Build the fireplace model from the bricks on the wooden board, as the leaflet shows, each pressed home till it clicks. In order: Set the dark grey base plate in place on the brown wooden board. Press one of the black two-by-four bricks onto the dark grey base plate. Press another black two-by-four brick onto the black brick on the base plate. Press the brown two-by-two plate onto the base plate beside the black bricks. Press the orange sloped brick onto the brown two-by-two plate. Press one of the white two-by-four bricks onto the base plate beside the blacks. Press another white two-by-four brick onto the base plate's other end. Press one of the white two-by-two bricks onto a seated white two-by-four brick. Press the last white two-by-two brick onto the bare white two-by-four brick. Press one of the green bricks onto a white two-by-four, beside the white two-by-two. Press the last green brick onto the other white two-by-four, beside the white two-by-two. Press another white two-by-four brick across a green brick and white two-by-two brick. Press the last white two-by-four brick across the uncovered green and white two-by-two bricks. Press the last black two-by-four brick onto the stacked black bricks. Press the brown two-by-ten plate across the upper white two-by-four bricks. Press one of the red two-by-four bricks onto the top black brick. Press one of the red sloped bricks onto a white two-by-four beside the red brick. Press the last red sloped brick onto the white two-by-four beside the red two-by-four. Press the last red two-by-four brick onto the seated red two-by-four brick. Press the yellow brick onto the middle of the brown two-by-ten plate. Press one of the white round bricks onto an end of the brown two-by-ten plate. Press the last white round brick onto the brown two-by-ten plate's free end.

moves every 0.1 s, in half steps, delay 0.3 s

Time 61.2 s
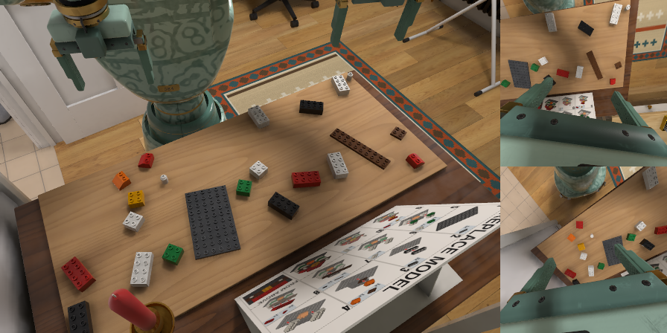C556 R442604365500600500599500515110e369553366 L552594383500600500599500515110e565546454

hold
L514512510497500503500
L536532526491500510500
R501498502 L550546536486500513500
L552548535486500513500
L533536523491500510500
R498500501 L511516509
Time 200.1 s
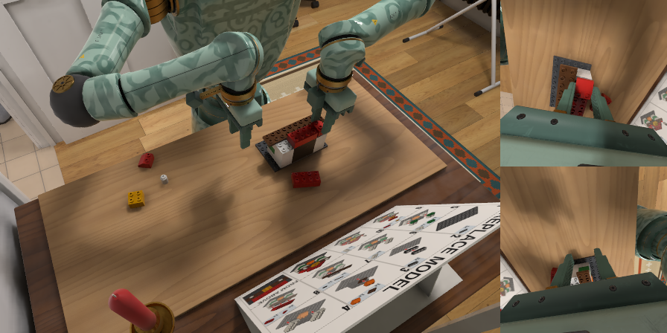C556 R496646369501600500450500586039e430607357 L542650382499600500551501414030e599592432

L503516501
L503526501
L502524499
hold
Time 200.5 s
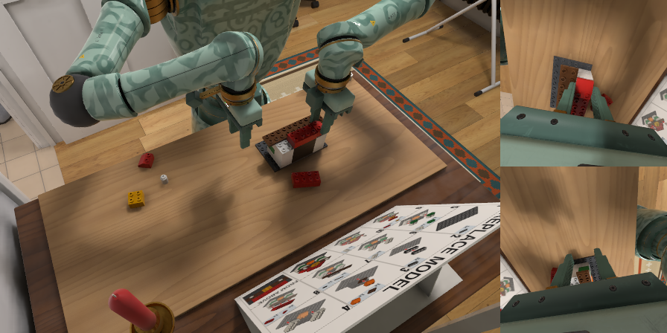C556 R495646369501600500450500586039e430607357 L542651382499600500551500414030e599592432

L503514501
L503508501
L503506501
R504502499
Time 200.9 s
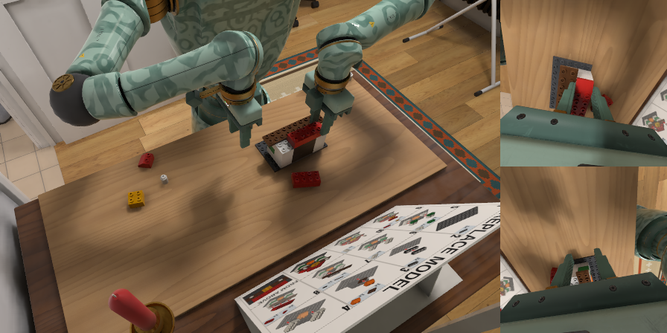C556 R495646369501600500450500586039e430607357 L542652382499600499551500414030e599593432

hold
L504506499
L504504499500500500500
hold
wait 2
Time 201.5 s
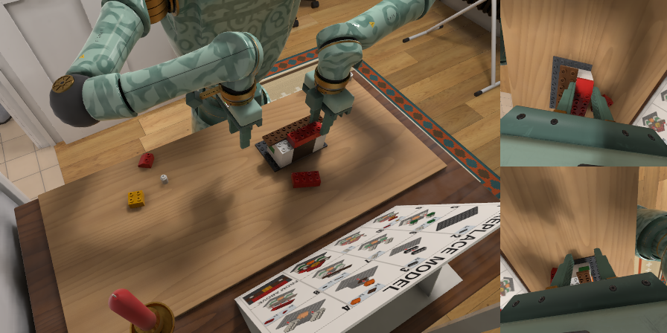C556 R495646369501600500450500586039e430607357 L542652382499600499551500414030e599593432

L504504499500500500510
L504504499500500500509
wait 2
R501502497500502500507 L502502499
R478500493500508500500 L502496499
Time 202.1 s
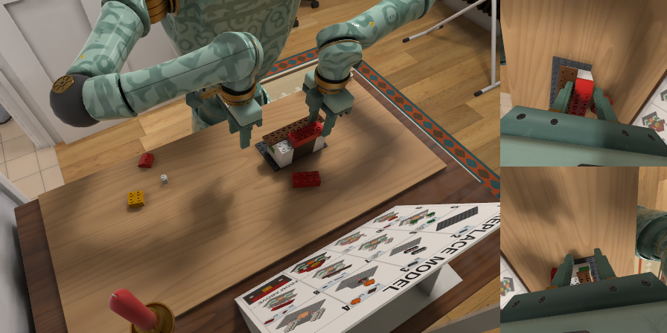C556 R496646369501600500450500586039e430607357 L542652382499600499551500414039e599593432

R447498488500514500500 L502490499
R421500485500518500500 L502492499
R402502481501520502500 L502500499503500501500
R397506478501520502500
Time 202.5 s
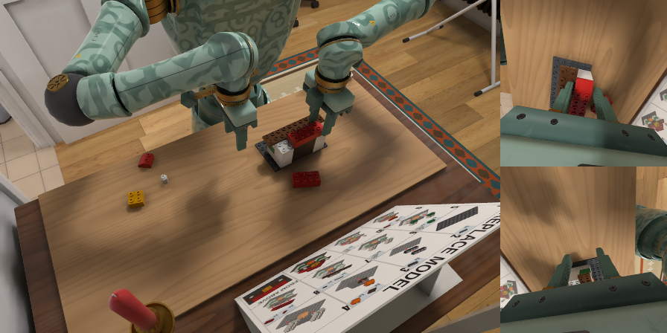C556 R492646368501600500453501588046e428607358 L542651382499600499551500414039e599592432

R398510480501520502500 L504504499
R398512480501520502500
R397514478499520503500
R398518480499520503500
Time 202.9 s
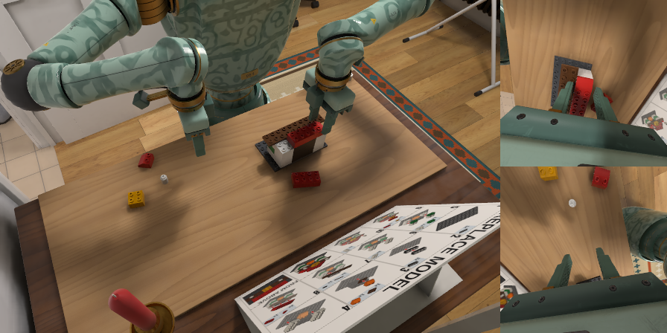C556 R470646364501600500467500594046e406606366 L542650382498600500551501414039e599591432

R400520479501520502500
R400524479500520500500
R400528479500520500500
R400530479501520502500e453468597
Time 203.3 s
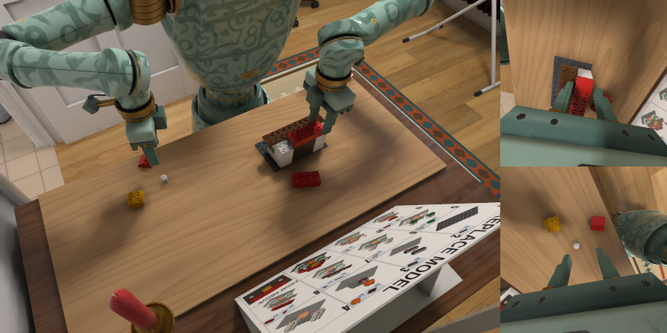C556 R446650359500600499482501598046e385602383 L542650382499600500551501414039e599591432

R404534480501520502500
R422536482499520503500
R443534488499520503500
R470522493501514502500
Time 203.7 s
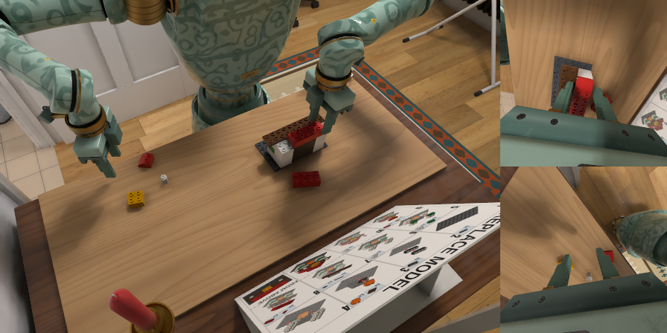C556 R423656355501600500498500600046e374595401 L542650382499600500551501414039e599592432

hold
R504502499
hold
hold
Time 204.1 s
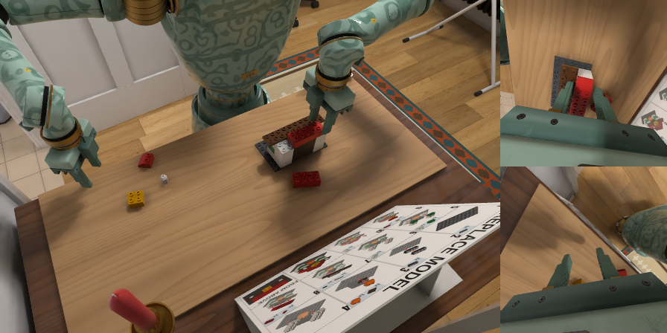C556 R412661353500600500510500600046e372593408 L542650382499600500551501414039e599592432

hold
R506500498
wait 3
B500507500
B499521500
B498536500
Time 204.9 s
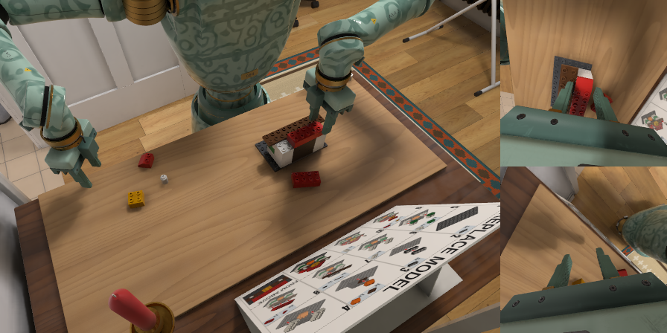C556 R412661353500600500510500600046e372593408 L542650382499600500551501414039e599591432

B498547500
B498550500
B498546500
B498536500
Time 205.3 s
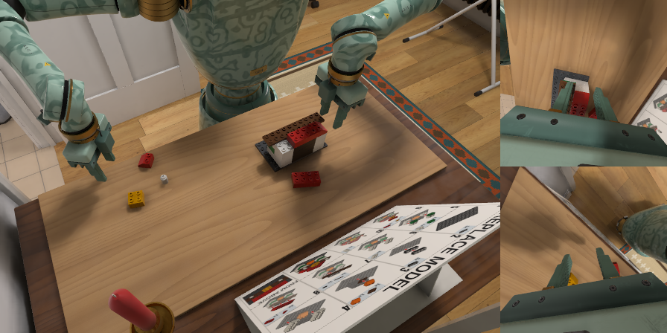C556 R422661359500600500510500600046e379593413 L551650388499600500551501414039e606591436

B500523498
hold
hold
hold
